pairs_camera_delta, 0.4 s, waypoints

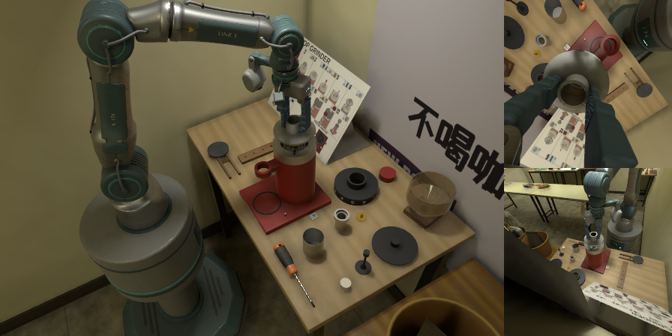R 97 -127 1046, 9 68 73, -83 -35 43, 43. Base. Camera 980, -10 -68 -73

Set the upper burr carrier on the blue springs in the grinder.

position x=+0 y=+10 z=+11 rotation rx=-0.3 ry=+0.3 rz=-0.2 grip=-10 | base forward=+0 left=+0 turn_left=+0.0
